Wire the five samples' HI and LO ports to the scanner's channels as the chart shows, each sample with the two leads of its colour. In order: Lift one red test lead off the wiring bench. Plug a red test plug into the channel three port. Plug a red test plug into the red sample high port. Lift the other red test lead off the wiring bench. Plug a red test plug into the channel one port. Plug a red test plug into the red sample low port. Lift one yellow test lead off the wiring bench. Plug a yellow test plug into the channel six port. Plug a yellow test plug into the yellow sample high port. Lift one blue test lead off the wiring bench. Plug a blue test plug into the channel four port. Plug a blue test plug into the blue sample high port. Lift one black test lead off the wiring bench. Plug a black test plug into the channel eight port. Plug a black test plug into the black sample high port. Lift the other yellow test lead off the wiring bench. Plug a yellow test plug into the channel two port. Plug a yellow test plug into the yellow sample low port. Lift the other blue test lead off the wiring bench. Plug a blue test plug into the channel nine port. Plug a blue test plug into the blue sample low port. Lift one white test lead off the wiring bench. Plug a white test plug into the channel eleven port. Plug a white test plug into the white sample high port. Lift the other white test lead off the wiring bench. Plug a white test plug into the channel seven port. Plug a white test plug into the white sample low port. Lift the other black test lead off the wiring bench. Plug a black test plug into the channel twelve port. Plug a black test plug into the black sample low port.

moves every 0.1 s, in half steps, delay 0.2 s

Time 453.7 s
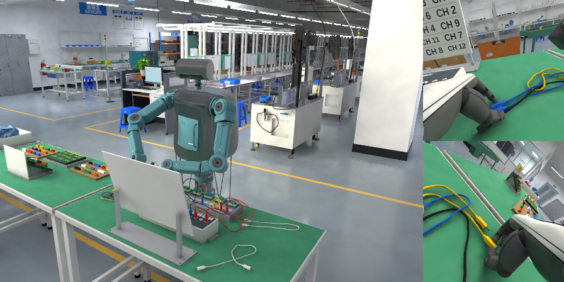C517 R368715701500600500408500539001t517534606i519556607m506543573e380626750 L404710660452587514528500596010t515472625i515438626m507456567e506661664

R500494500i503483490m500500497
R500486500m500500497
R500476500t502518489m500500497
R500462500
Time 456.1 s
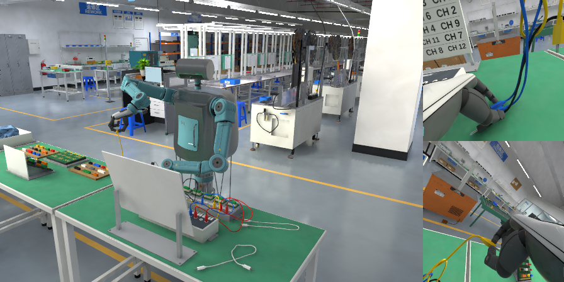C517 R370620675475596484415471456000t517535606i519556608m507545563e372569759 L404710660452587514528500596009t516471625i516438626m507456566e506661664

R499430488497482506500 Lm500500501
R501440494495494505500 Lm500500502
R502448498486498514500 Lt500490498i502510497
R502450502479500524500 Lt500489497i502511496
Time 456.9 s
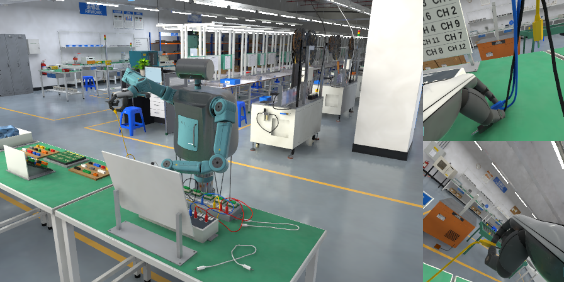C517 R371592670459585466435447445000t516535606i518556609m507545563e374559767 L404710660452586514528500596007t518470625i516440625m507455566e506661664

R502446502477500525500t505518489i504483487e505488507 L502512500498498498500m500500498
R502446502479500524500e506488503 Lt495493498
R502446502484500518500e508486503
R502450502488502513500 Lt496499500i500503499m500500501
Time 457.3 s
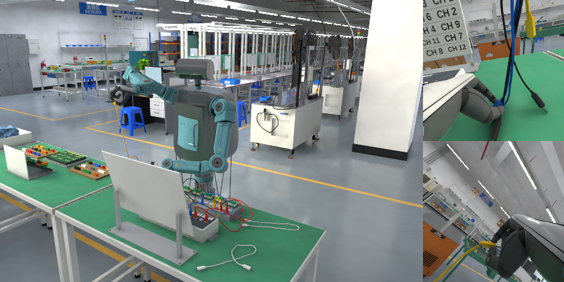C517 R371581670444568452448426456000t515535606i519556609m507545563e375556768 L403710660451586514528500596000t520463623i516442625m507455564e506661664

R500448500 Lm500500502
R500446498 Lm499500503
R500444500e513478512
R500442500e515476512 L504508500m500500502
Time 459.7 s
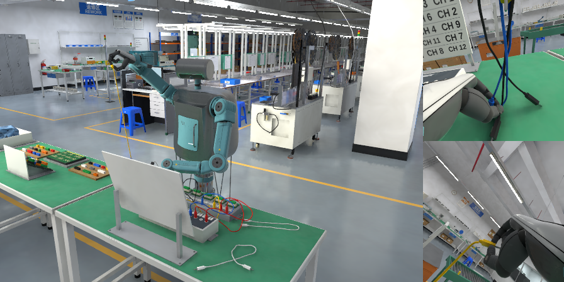C517 R371537671437557447457418463001t518535606i519556609m507545563e384543772 L403710660451586514528500596000t519462623i516446624m507456566e506661664

hold
hold
hold
hold
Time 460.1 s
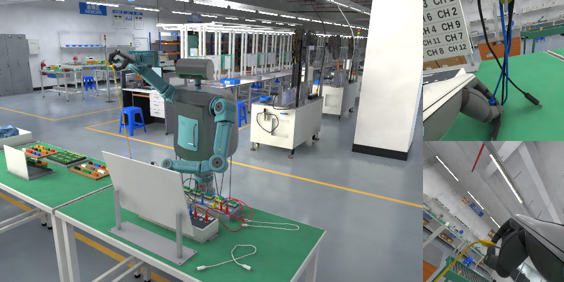C517 R371537671437557447457418463001t518535606i519556609m507545563e384543772 L403710660451586514528500596000t519462623i516446624m507456566e506661664

hold
hold
hold
hold
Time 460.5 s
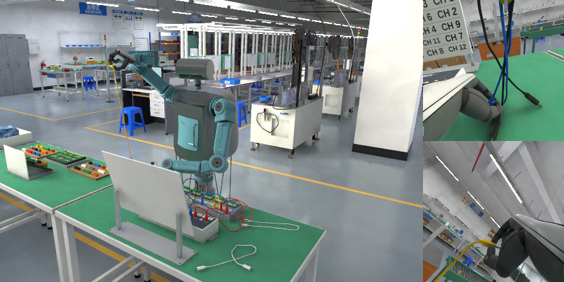C517 R371537671437557447457418463001t518535606i519556609m507545563e384543772 L403710660451586514528500596000t519462623i516446624m507456566e506661664

hold
hold
hold
hold
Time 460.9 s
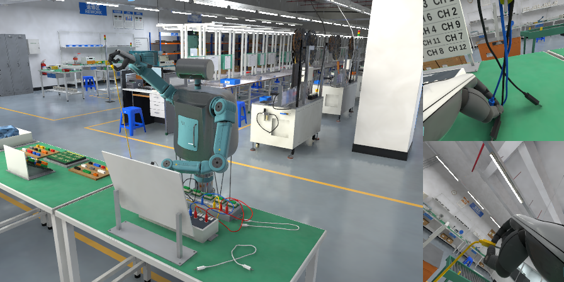C517 R371537671437557447457418463001t518535606i519556609m507545563e384543772 L403710660451586514528500596000t519462623i516446624m507456566e506661664

hold
hold
hold
hold
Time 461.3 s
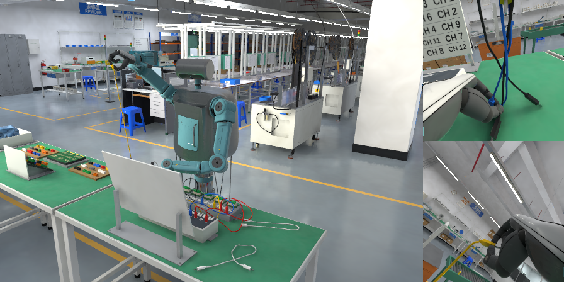C517 R371537671437557447457418463001t518535606i519556609m507545563e384543772 L403710660451586514528500596000t519462623i516446624m507456566e506661664

hold
hold
hold
hold
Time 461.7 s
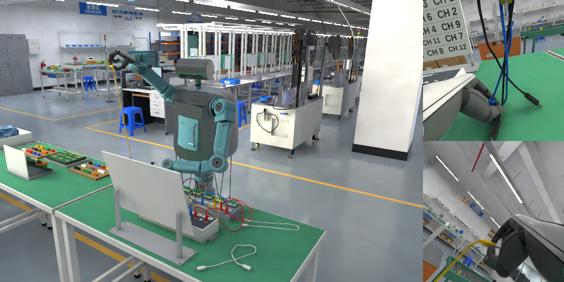C517 R371537671437557447457418463001t518535606i519556609m507545563e384543772 L403710660451586514528500596000t519462623i516446624m507456566e506661664

hold
hold
hold
hold
hold
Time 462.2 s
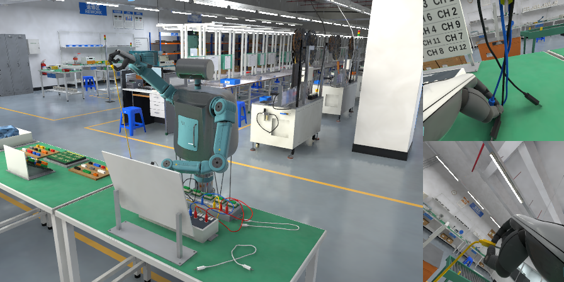C517 R371537671437557447457418463001t518535606i519556609m507545563e384543772 L403710660451586514528500596000t519462623i516446624m507456566e506661664

hold
hold
hold
hold
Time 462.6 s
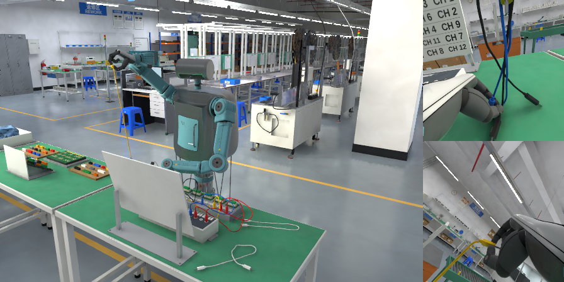C517 R371537671437557447457418463001t519535606i519556609m507545563e384543772 L403710660451586514527500596000t519461623i516446624m507456566e505661664

hold
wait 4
Rt503518489
hold
hold
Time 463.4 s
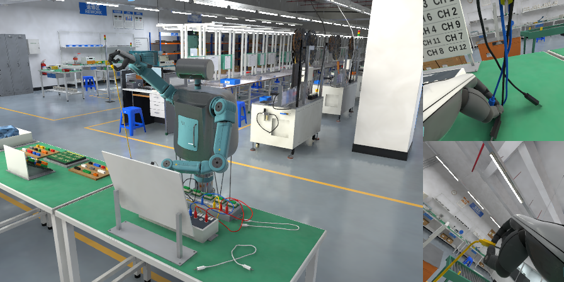C517 R371537671437557447457418463001t519535606i519556609m507545563e384543772 L403710660451586514527500596000t519461623i516446624m507456566e505661664

hold
hold
hold
hold
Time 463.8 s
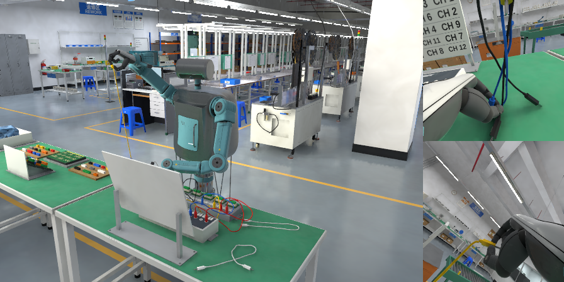C517 R371537671437557447457418463001t519535606i519556609m507545563e384543772 L403710660451586514527500596000t519461623i516446624m507456566e506661664

hold
hold
hold
hold
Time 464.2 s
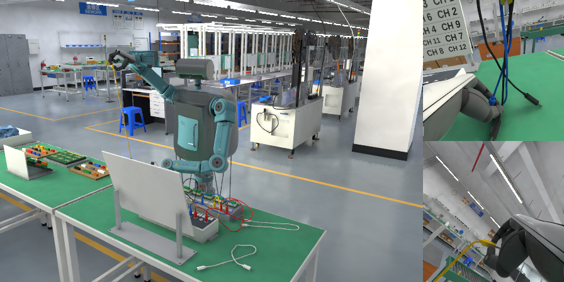C517 R371537671437557447457418463001t519535606i519556609m507545563e384543772 L403710660451586514528500596000t519462623i516446624m507456566e506661664

hold
hold
hold
hold
hold
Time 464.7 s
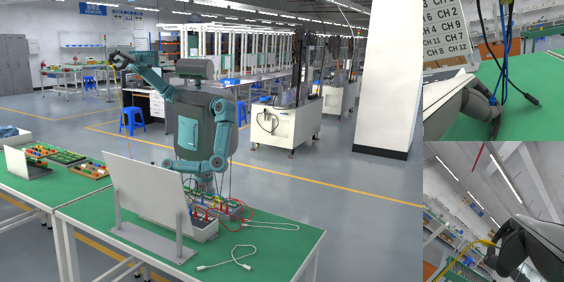C517 R371537671437557447457418463001t519535606i519556609m507545563e384543772 L403710660451586514528500596000t519462623i516446624m507456566e506661664

hold
hold
hold
hold
hold
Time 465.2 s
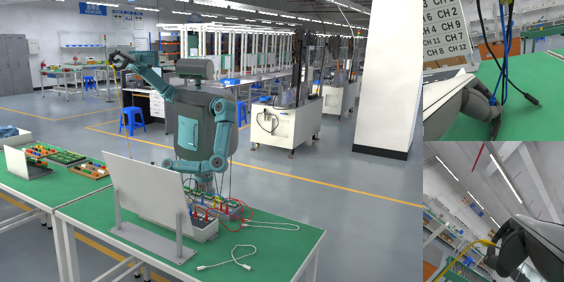C517 R371537671437557447457418463001t519535606i519556609m507545563e384543772 L403710660451586514528500596000t519462623i516446624m507456566e506661664

hold
hold
hold
hold
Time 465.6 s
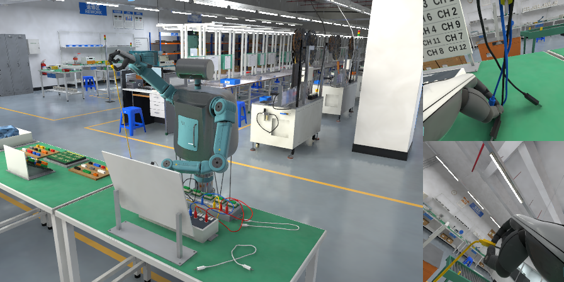C517 R371537671437557447457418463001t519535606i519556609m507545563e384543772 L403710660451586514528500596000t519462623i516446624m507456566e506661664

hold
hold
hold
hold
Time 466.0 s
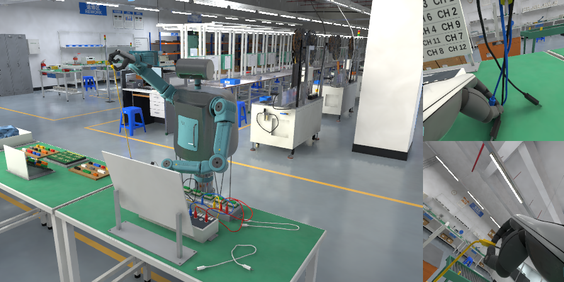C517 R371537671437557447457418463001t519535606i519556609m507545563e384543772 L403710660451586514528500596000t519462623i516446624m507456566e506661664

hold
hold
hold
hold
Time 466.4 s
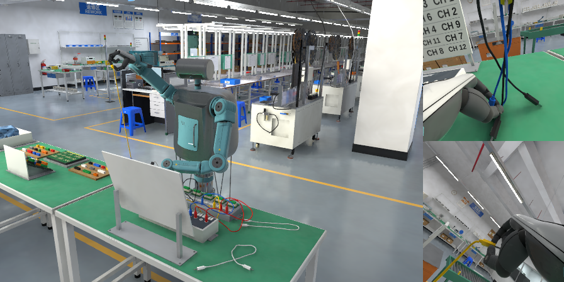C517 R371537671437557447457418463001t519535606i519556609m507545563e384543772 L403710660451586514528500596000t519462623i516446624m507456566e506661664

hold
R500500500
R500508500
R502516498e500500500
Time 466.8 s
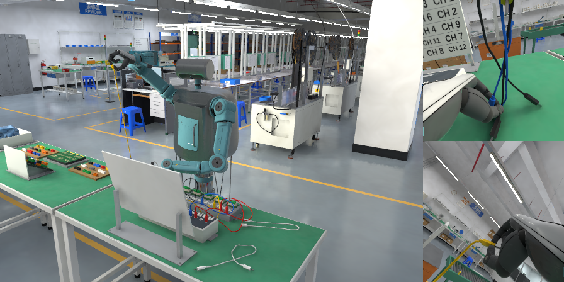C517 R371537671437557447457418463001t519535606i519556609m507545563e384543772 L403710660451586514528500596000t519462623i516446624m507456566e506661664

R502524498e498502500
R504530498e496504498 Li501503499
R504532498t502517490i504483487
R504534497
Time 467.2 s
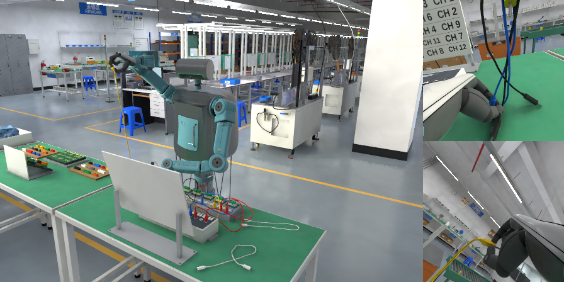C517 R372540671437557447457418463000t519535606i519556609m507545563e384543773 L404710660451586514527500596000t519462623i516446624m507456566e505661664

R504532497 Li500503499
R504532498
R504526498
R502518498
